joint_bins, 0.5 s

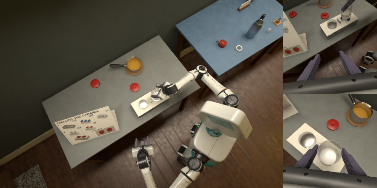R joints 77 25 -64 106 -127 99 62, 552 -77 182, 52 6 -85, 11 -99 0, 79. L joints 67 84 -36 119 -70 84 -8, 415 295 282, 39 -42 -82, -74 -68 0, 66. Torso joints 386. Base. Camera 256 346 1630, 25 -23 -94, -82 -56 -8

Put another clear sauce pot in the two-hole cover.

120 130 122 128 119 119 129 153 128 128 128 128 128 128 128 132 128 128 128 128
